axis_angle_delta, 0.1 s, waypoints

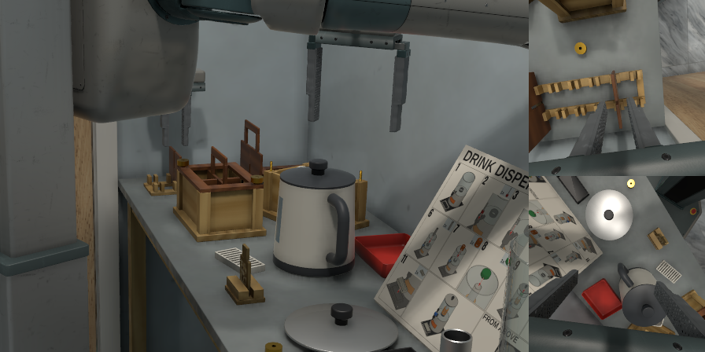R 405 -176 309, 0 0 -100, -35 94 0, 128. L 573 497 119, 0 0 -100, -91 42 0, 34. Base. Camera -662 -1063 597, 67 69 -27, 72 -69 3

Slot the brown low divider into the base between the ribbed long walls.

right position: 0.0 0.0 0.0
left position: 0.0 0.0 -4.5; rotation: 0.15 -0.01 -0.99 0.6
base: 0.0 0.1 0.0
